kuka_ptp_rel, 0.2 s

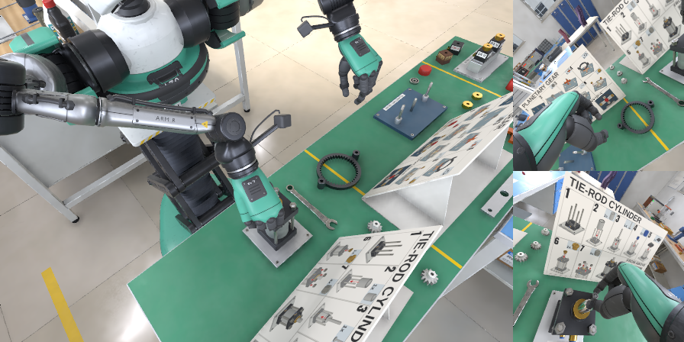R joints 135 20 -129 111 75 -58 115, 517 -28 154, 3 13 -99, 95 -30 -1, 2, tips 15 33 125, 16 57 126, 7 45 62, -10 43 56, -22 42 51. L joints 90 98 -71 134 77 -65 35, 421 320 212, 1 0 -100, -100 9 -1, 11, tips 15 -28 124, 15 -65 125, 6 -43 74, -10 -40 66, -22 -39 59. Torso joints 235. Base. Camera 756 -223 733, -50 34 -80, 65 76 -8

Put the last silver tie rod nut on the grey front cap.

R: PTP_REL {A1 -3.28, A2 7.80, A3 2.00, A4 1.15, A5 -3.17, A6 8.88, A7 -19.62}
R: GRIP(3.3)
R: SET_thumb({thumb_x -0.1, thumb_y -6.4, thumb_z 1.0})
R: SET_index({index_x -0.7, index_y 4.9, index_z 0.4})
L: PTP_REL {A1 -0.06, A2 0.25, A3 -0.11, A4 0.05, A5 0.03, A6 0.24, A7 -0.13}
